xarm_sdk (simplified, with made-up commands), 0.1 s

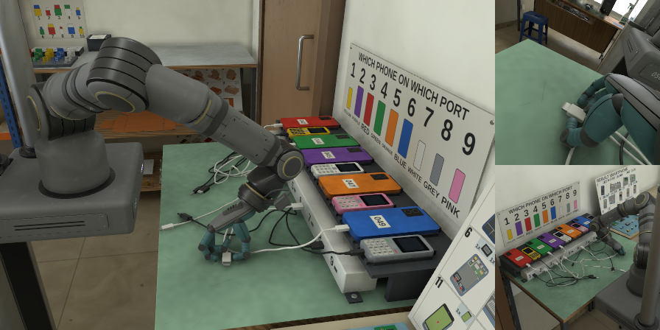R 349 -203 -2, -4 -37 -93, -100 10 0, 15, tips 14 20 90, 14 59 91, 5 36 63. Base. Camera 297 -776 502, 14 88 -46, 99 -15 1
arm.set_servo_cartesian([349.1, -203.4, -2.3, 180.0, -21.9, -95.6])
arm.set_gripper_position(154)
arm.move_thumb(13.8, 20.2, 89.9)
arm.move_index(14.1, 58.6, 91.1)
arm.move_middle(5.3, 36.3, 62.6)
base.move(0.0, 0.0, 0.0)

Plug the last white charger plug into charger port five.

arm.set_servo_cartesian([350.0, -196.4, -2.6, 180.0, -21.9, -95.5])
arm.set_gripper_position(158)
arm.move_thumb(13.7, 20.1, 90.0)
arm.move_index(13.8, 59.0, 91.4)
arm.move_middle(5.3, 36.5, 62.3)
base.move(0.2, 0.0, 0.0)
